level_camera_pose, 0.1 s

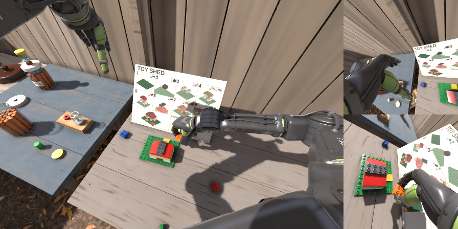R 38 580 355, -1 100 -1, -71 0 71, 25, tips 15 25 124, 23 65 125, 6 66 125, -10 42 56, -22 42 51. L -187 222 396, 0 100 0, 26 0 -96, 96, tips 15 12 123, 21 -106 124, 4 -106 125, -13 -107 122, -28 -104 102. Base. Camera 653, 0 77 64, 100 0 0
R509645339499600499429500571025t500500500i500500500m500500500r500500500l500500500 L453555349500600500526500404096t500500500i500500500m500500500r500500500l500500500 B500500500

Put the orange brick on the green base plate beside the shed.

R499645341499600499419500559010t505541481i498479492m499480491
